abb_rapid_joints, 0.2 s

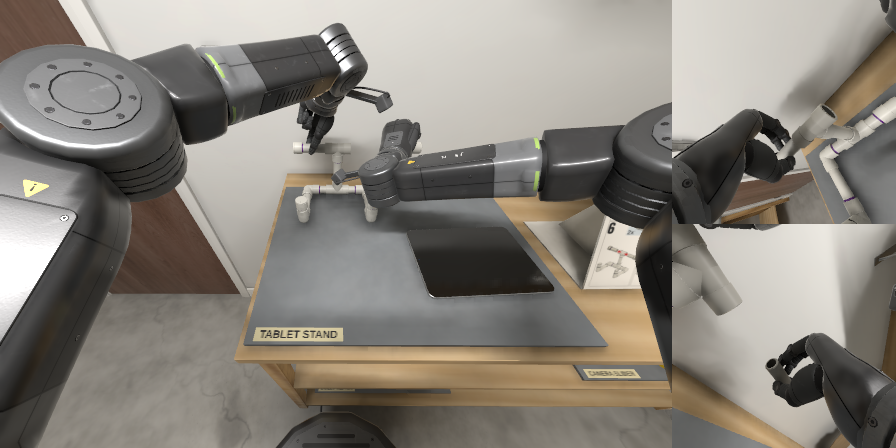R joints 121 21 -120 94 18 -88 93, 700 -164 149, 66 -50 -56, 66 1 76, 14, tips 15 31 124, 24 60 125, 6 61 125, -10 43 56, -22 42 51. L joints 125 -2 -115 46 85 -78 41, 696 58 154, -1 39 -92, -100 -1 1, 15, tips 16 -32 123, 24 -62 125, 5 -62 124, -10 -43 56, -22 -42 51. Torso joints 176. Base. Head 0 35. Camera 170 -1 409, 71 0 -71, 0 -100 0
T_ROB_R: MoveAbsJ [120.6,21.1,-120.2,94.3,17.6,-87.8,93.1], vmax, fine, tool0;
T_ROB_R: g_MoveTo 14.3;
T_ROB_R: Set_thumb [15.0,31.4,123.9];
T_ROB_R: Set_index [24.3,59.9,125.1];
T_ROB_R: Set_middle [5.7,61.5,124.8];
T_ROB_R: Set_ring [-10.3,42.6,55.6];
T_ROB_R: Set_little [-22.2,42.1,51.0];
T_ROB_L: MoveAbsJ [125.1,-2.4,-114.5,46.3,84.6,-78.0,40.6], vmax, fine, tool0;
T_ROB_L: g_MoveTo 14.6;
T_ROB_L: Set_thumb [15.8,-32.3,123.5];
T_ROB_L: Set_index [24.1,-62.0,124.6];
T_ROB_L: Set_middle [5.5,-61.8,124.3];
T_ROB_L: Set_ring [-9.9,-43.2,56.1];
T_ROB_L: Set_little [-21.8,-41.6,51.2];
Set_torso [176.2];
Set_base [0.0,0.0,0.0];
Set_head [0.0,34.9];

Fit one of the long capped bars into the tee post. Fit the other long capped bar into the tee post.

T_ROB_R: MoveAbsJ [120.9,21.0,-120.4,94.3,17.9,-87.8,93.3], vmax, fine, tool0;
T_ROB_R: g_MoveTo 0.0;
T_ROB_R: Set_thumb [16.9,47.7,118.7];
T_ROB_R: Set_index [22.7,52.0,122.3];
T_ROB_R: Set_middle [5.8,53.6,121.0];
T_ROB_R: Set_ring [-10.4,42.8,55.2];
T_ROB_R: Set_little [-21.7,42.2,51.2];
T_ROB_L: MoveAbsJ [124.0,-3.2,-112.1,44.9,82.5,-79.3,40.3], vmax, fine, tool0;
T_ROB_L: g_MoveTo 0.1;
T_ROB_L: Set_thumb [18.8,-55.3,114.5];
T_ROB_L: Set_index [22.0,-49.7,120.8];
T_ROB_L: Set_middle [5.2,-51.0,119.5];
T_ROB_L: Set_ring [-10.0,-43.4,56.0];
T_ROB_L: Set_little [-21.2,-40.9,51.5];
Set_head [-0.1,35.0];
